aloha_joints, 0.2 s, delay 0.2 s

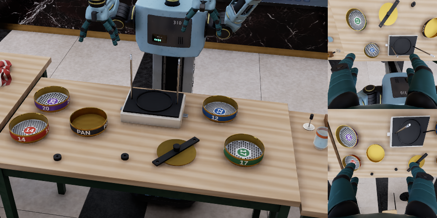R joints 154 35 -128 84 137 -102 -54, 440 -218 402, 0 0 -100, 0 100 0, 112, tips 19 -66 131, 19 66 131, -19 66 131, -19 -66 131. L joints 159 30 -121 85 -35 107 -44, 380 158 454, 0 0 -100, 0 -100 0, 112, tips 19 66 131, 19 -66 131, -19 -66 131, -19 66 131. Torso joints 606. Base. Camera 1865 250 1145, -80 -12 -58, -17 99 3
[2.784, 0.527, -2.110, 1.477, -0.604, 1.875, -0.760, 1.00, 0.019, 0.066, 0.131, 0.019, -0.066, 0.131, -0.019, -0.066, 0.131, -0.019, 0.066, 0.131, 2.682, 0.613, -2.233, 1.464, 2.391, -1.784, -0.937, 1.00, 0.019, -0.066, 0.131, 0.019, 0.066, 0.131, -0.019, 0.066, 0.131, -0.019, -0.066, 0.131, 0.606, 0.000, 0.000, 0.000]

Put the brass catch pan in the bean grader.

[2.777, 0.561, -2.101, 1.520, -0.618, 1.857, -0.763, 0.97, 0.019, 0.060, 0.131, 0.019, -0.060, 0.131, -0.019, -0.060, 0.131, -0.019, 0.060, 0.131, 2.674, 0.617, -2.232, 1.474, 2.377, -1.776, -0.899, 0.97, 0.019, -0.060, 0.131, 0.019, 0.060, 0.131, -0.019, 0.060, 0.131, -0.019, -0.060, 0.131, 0.606, 0.000, 0.000, 0.000]
